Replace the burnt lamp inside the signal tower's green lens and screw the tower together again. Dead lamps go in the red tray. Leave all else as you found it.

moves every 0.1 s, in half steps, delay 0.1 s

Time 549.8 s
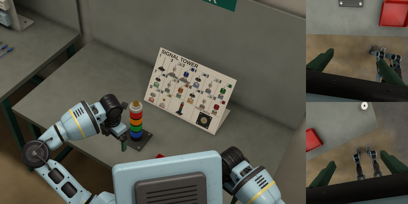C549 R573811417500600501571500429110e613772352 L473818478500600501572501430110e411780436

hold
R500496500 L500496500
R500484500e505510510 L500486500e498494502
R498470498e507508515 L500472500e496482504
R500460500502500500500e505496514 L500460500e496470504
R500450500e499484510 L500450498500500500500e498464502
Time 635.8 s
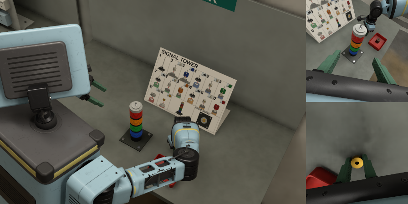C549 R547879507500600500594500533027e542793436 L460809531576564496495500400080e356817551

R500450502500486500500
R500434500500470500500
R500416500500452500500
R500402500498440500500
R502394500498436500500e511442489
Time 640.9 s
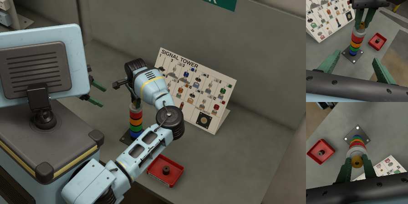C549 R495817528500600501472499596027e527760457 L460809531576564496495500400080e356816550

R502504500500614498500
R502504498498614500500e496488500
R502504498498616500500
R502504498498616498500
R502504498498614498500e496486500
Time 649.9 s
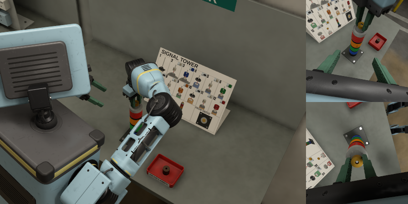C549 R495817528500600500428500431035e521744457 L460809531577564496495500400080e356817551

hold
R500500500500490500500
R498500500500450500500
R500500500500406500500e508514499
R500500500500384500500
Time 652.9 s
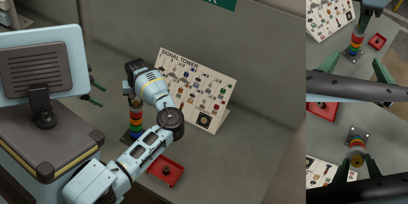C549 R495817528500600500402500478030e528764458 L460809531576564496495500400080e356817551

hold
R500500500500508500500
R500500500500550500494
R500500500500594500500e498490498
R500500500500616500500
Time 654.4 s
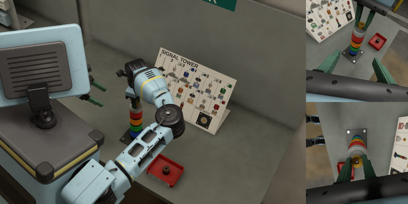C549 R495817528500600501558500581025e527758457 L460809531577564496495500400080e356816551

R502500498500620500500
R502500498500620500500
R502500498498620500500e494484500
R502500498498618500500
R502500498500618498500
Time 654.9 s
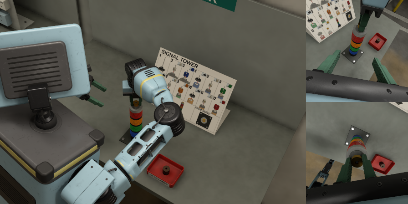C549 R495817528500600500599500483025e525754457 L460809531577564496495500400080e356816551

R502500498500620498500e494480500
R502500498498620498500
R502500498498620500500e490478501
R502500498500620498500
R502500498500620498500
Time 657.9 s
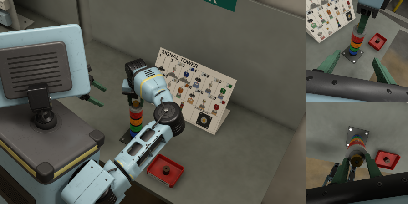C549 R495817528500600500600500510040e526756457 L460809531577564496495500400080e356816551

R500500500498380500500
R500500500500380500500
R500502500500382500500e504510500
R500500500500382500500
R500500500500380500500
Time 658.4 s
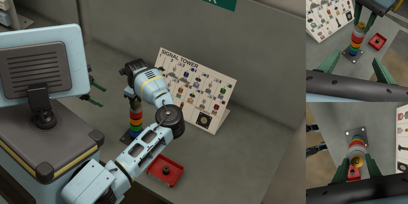C549 R496817528500600500536500593040e527760457 L460809531576564496495500400080e356817551

R500500500500380502500e502508500
R500500500500380500500
R500500500500382500500
R500502500500382500500e500510500
R500500500500380500500
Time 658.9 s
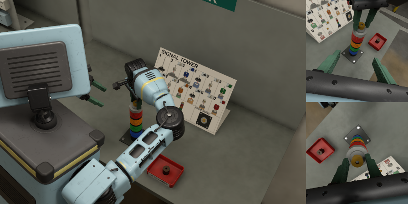C549 R495817528500600500432500574040e527763457 L460809531576564496495500400080e356816551

R500498500500380500500
R500502500500382502500e502506502
R500500500500390502480
R500498500500430500500
R500500500500474500500
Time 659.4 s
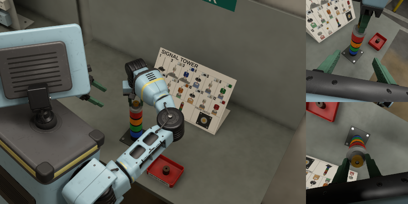C549 R495817528500600500402500478027e527764457 L460809531576564496495500400080e356816551

hold
R500500500500508500500
R500500500500550500492
R500500500500594500500e500490500
R500500500500616498500
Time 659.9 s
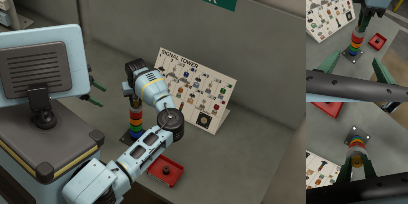C549 R495817528500600500401500488026e528764457 L460809531577564496495500400080e356816551

R500500500500620498500
R500500500500618498500e498490498
R502500500500618500500
R502500500500620500500e498488498
R502500500500620498500
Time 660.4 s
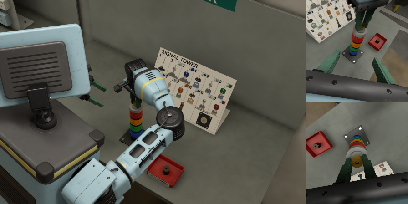C549 R495817528499600500453500588026e527761457 L460809531577564496495500400080e356816550

R502500500500620498500e498488500
R502500500500620500500
R502500498498618500500e498486500
R502500498498618500500
R502500498500620498500
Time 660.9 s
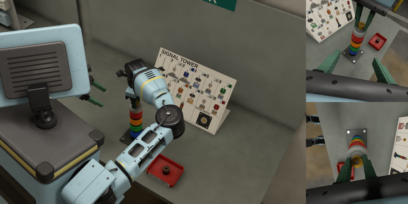C549 R495817528500600500558500581026e527758457 L460809531577564496495500400080e356817551

R502500498500620498500e496484500
R500500500500620500504
R500500500500620500500e494484498
R502500500500618500500
R502500500500618500500e494482498
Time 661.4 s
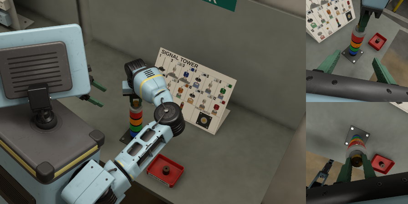C549 R495817528500600500599500483025e525755457 L460809531577564496495500400080e356816550

R502500500500620500500
R502500500500620500500
R502500500500620500500e494480500
R502500498500620500500
R504500498500620498500e490478499
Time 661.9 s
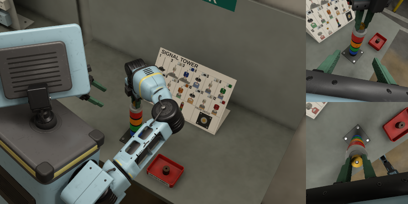C549 R495817528500600500529500404025e524750457 L460809531576564496495500400080e356817551

R504500498500620498500
R504500498500620498500e488476501
R504500498498612498500
R504500498498570498500
hold
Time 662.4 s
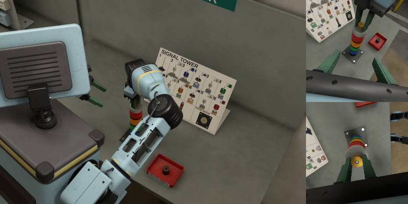C549 R495817528500600500436500423025e522746457 L460809531576564496495500400080e356817551

R504500496500504500500
hold
hold
R504500496498498500515
hold
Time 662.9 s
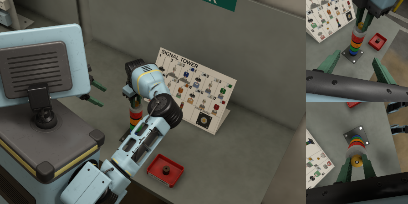C549 R495817528500600500428500431028e522745457 L460809531577564496495500400080e356817551

R500500500500500500500
hold
R498500500500492500500
R500500500500450500500e502504500
R500500500500406500500
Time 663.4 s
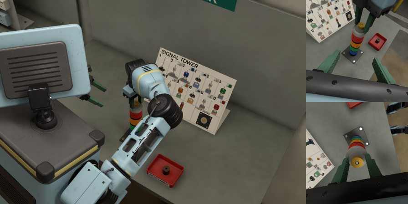C549 R495817528500600500433500426040e522746457 L460809531577564496495500400080e356817551

R500500500500384500500
R500502500500380500500e510520499
R500500500500380500500
R500498500500382502500e506516500
R500502500500382502500
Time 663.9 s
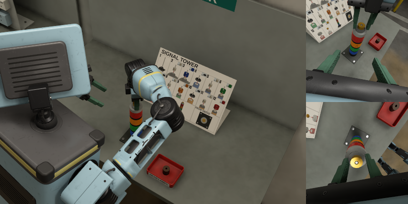C549 R495817528500600500533500406040e524751457 L460809531577564496495500400080e356816551

R500500500500382500500
R500502500500380500500e506516502
R500500502500380500500
R500500500500382500500
R500500500500382500500e502512500
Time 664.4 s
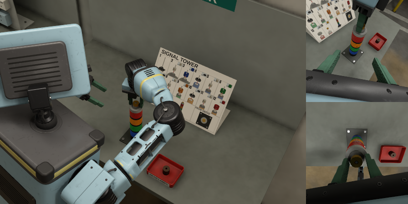C549 R496817528500600500599500487040e526756457 L460809531576564496495500400080e356817551

R500500500500380500500
R498500500500380500500
R500502500500382500500e504512502
R500500500500382500500
R500500500500380500500e502508502
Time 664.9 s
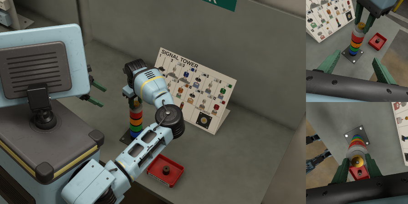C549 R496817528500600500556500583040e527760457 L460809531576564496495500400080e356817551

R500500500500380500500
R500498500500380500500
R500500500500382500500e500508500
R500500500500382500500
R500500500500380500500e500506500
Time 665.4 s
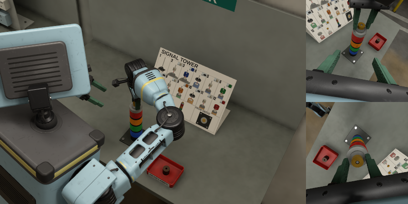C549 R496817528500600500450500587040e527762457 L460809531577564496495500400080e356816551

R500502500500380502500
R500500502500382500500e500506502
R500500500500382500500
R500500500500388500480
R500500500500430500500
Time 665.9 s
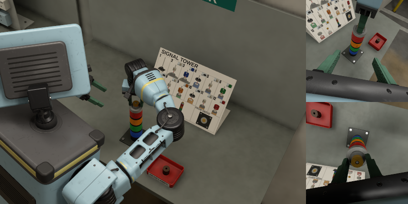C549 R495817528500600500400500494040e528765458 L460809531576564496495500400080e356817551

R500500500500474500500
hold
R500500500500508500500e500492500
R500500500500548500492e500488500
R500500500500592500500
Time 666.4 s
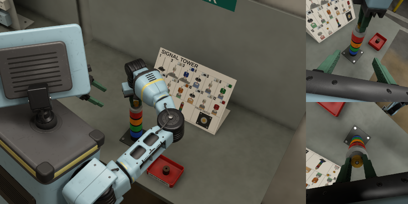C549 R495817528500600500402500480026e528764458 L460809531576564496495500400080e356817551

R500500500500612500500
R500500500500614500500e498492498
R500500500500614500500
R500500500500616500500e498488498
R502500500500616500500
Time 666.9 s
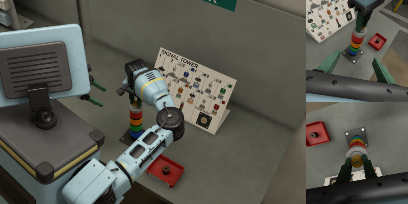C549 R495817528500600500432500573026e527762457 L460809531577564496495500400080e356816550

R502500500500614498500
R502500500500614498500e498488500
R502500500500614500500
R502500498500616500500e498486500
R502500498500616500500
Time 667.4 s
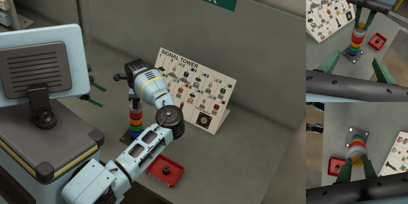C549 R495817528500600501532500595026e527760457 L460809531576564496495500400080e356817551

R502500498498614500500
R502500498498614500500e496486500
R502500498498616498500
R502500498498616498500
R502500498500614500500e496484498
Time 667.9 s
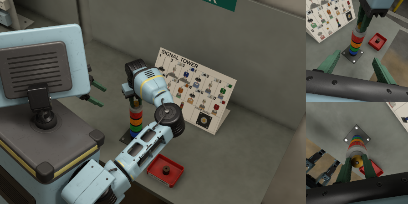C549 R495817528500600500598500517026e526757457 L460809531577564496495500400080e356817551

R502500498500614500500
R502500498500616498500
R502500498498616498500e494482500
R502500498498614500500
R502500498500614498500
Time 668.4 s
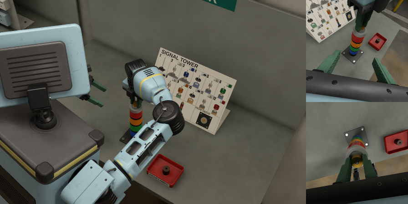C549 R495817528500600500563500422026e525753457 L460809531576564496495500400080e356817551

R502500498500616498500e492478499
R502500498500620498500
R502500498500618500500
R500500498498608500500e488480501
R500500498498570500500
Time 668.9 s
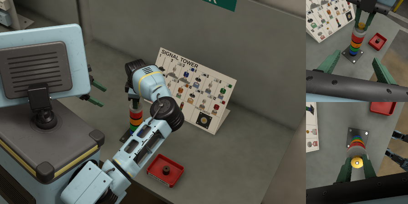C549 R496817528500600500463500407027e523748457 L460809531577564496495500400080e356817551

hold
R500500500500506500500
hold
hold
R500500498500526500500
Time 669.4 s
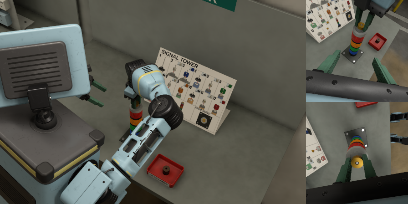C549 R496817528500600500445500417027e522747457 L460809531576564496495500400080e356817551

R500500498500546500500
R500500500500536500500
hold
hold
R500500500500498500504
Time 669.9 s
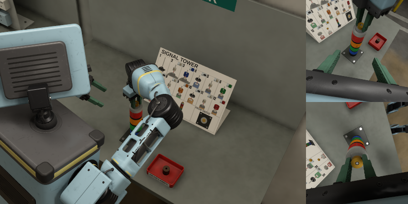C549 R496817528500600500427500432026e522746457 L460809531577564496495500400080e356816551

R500500500500498500534
hold
hold
hold
R500498500 L498500502
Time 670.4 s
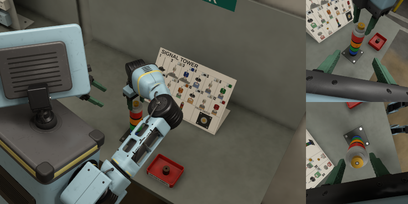C549 R496817528500600500428500431060e522746457 L460809531577564496495500400080e356816551

R500488500 L491498509
R500472500 L481496516
R502450496 L468494527
R505434490500496500500 L457494537
R518440469498488500500e515466465 L451494542
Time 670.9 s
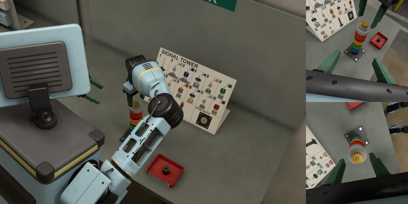C549 R496808527500600500428500430060e522742455 L454808536576564496495500400080e346812550

R532458445498478500500e532468447 L453494540
R544478424500472500500 L464494531
R551488410500466500500 L478494522500498500500
R555492405500464500500 L489496511
R555494407498464500500e551500408 L496500504
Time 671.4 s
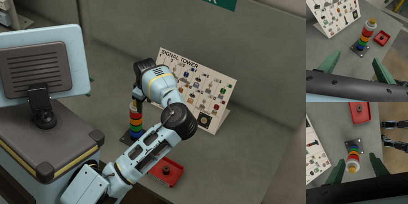C549 R508801506500600501450501414060e535737435 L445806544577564497496500400080e333804547

R550496416498468500500e541502413
R544496424498472500500
R532498445498478500500
R519498466500486500500
R509498485
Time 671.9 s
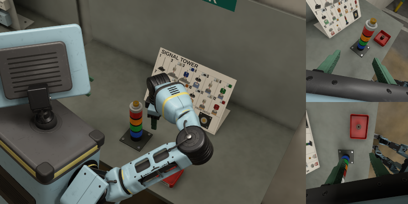C549 R518800489500600500471500404060e543739416 L445807544577564497496500400080e333804547

hold
R498500500498500500500
hold
R500500500
hold
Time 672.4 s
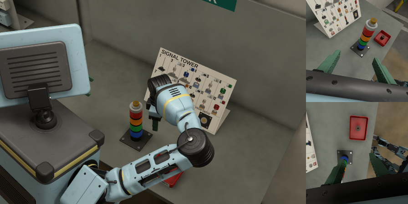C549 R518800488500600500472500404060e543739416 L445807544577564497496500400080e333804547

hold
hold
hold
hold
hold
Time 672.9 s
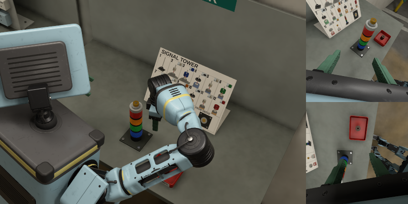C549 R518800488500600500471500404060e543739416 L445807544577564497496500400080e333804547

hold
hold
hold
hold
hold
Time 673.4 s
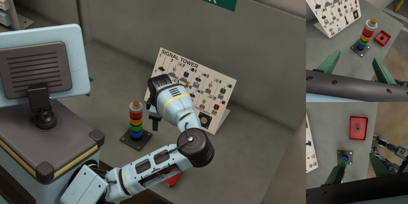C549 R518800488500600500471500404060e543739416 L445807544577564497496500400080e333804547

done
